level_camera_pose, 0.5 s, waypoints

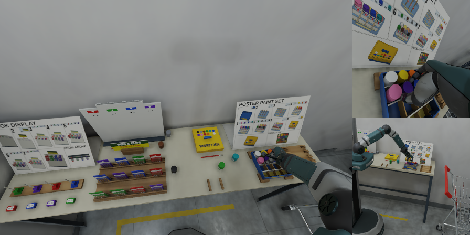R 504 772 326, -7 100 6, 67 0 74, 23, tips 15 21 124, 15 72 125, 6 45 63. Base. Head 83 52. Camera 825, 0 78 62, 100 0 0
R626693331493600506567500574023t500500500i500500500m500500500 B500500500 E500500

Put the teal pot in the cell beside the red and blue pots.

R607686334496600503554500584022m500499510
